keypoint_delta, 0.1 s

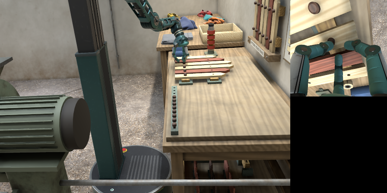R 192 553 1746, 1 100 -1, -57 2 82, 27, tips 0 -21 152, 19 11 152, -19 11 152. Base. Camera 1401, -4 42 91, 100 9 0

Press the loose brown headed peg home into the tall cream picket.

R498488481499501499494500507t500493504i500500500m500500500 B500500500
